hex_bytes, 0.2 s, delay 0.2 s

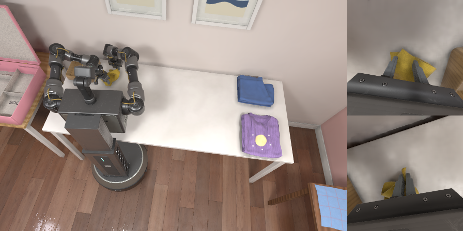R -428 1505 1292, 2 99 17, 99 0 -16, 6. L -513 1517 1154, 11 98 18, -85 0 52, 40. Base. Camera 2344, 3 88 48, 100 -4 0

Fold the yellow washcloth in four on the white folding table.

800800800800800800EFE80680082A800800800A2E800800800
